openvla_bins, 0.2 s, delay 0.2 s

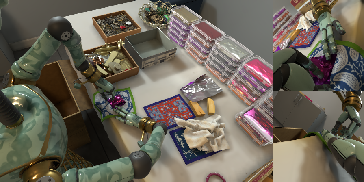R -51 153 840, -42 43 80, -61 -78 10, 25, tips 47 87 62, 22 120 81, 4 128 85. L -129 35 858, 4 70 71, -98 -13 18, 7, tips 13 -25 104, 13 -53 105, 6 -37 62. Camera 1476, 6 -60 -79

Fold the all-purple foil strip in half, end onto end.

128 128 128 128 128 128 66 128 128 128 128 128 128 128 128 128 129 125 124 128 128 128 24 128 128 128 128 128 128 128 128 128
